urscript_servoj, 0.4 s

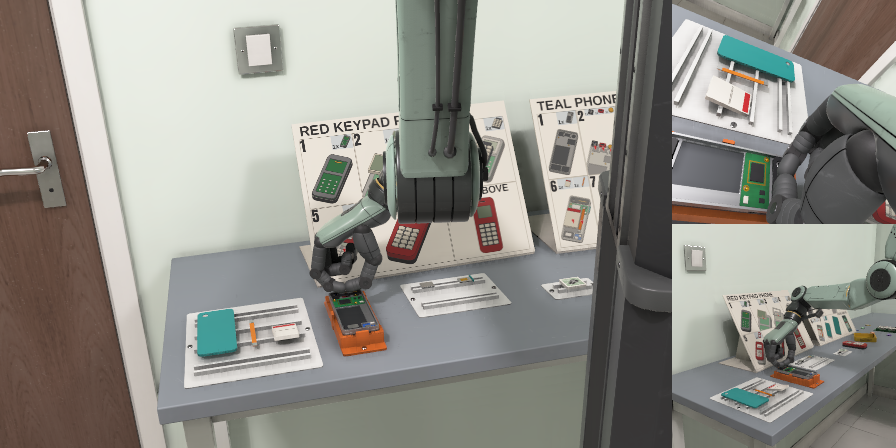R joints 79 15 70 38 -89 -84, 291 -404 829, -1 14 -99, 99 11 0, 0, tips 22 47 128, 25 63 131, 8 52 82, -13 50 73. Torso joints 790. Base. Camera 8 562 1350, 27 -89 -37, -96 -26 -6
servoj([1.3734, 0.2594, 1.2249, 0.6560, -1.5579, -1.4677])
rq_move(255)
set_thumb([0.022, 0.047, 0.128])
set_index([0.025, 0.063, 0.131])
set_middle([0.008, 0.052, 0.082])
set_ring([-0.013, 0.050, 0.073])
set_torso([0.790])
set_base([0.000, 0.000, 0.0000])

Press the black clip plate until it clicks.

servoj([1.3742, 0.2645, 1.2040, 0.6585, -1.5476, -1.4763])
set_thumb([0.026, 0.069, 0.115])
set_index([0.030, 0.042, 0.116])
set_middle([0.008, 0.053, 0.080])
set_ring([-0.013, 0.051, 0.071])
set_base([0.000, 0.000, -0.0001])
